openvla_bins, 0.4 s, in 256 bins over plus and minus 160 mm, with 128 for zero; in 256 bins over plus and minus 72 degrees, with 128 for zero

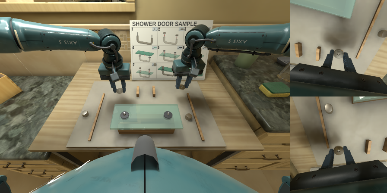R 166 -50 532, 0 67 74, -99 9 -8, 31. L -113 -32 525, 0 67 75, -100 0 0, 30. Base. Head 0 48. Camera 450, 0 -67 -74

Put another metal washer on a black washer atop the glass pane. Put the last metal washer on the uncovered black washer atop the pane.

95 152 74 128 132 132 57 148 153 62 128 128 128 56 128 128 128 128 128
